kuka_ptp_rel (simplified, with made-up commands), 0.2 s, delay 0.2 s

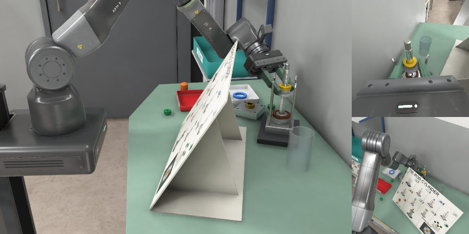R joints -21 55 85 -74 64 -46, 683 10 143, 39 -78 -50, -89 -45 0, 39. Torso joints 502. Base. Camera 373 -956 531, 1 90 -44, 100 -2 -2

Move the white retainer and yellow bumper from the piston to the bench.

PTP_REL {A1 -0.20, A2 -2.92, A3 -1.04, A4 1.75, A5 1.46, A6 -4.03}
GRIP(29.2)
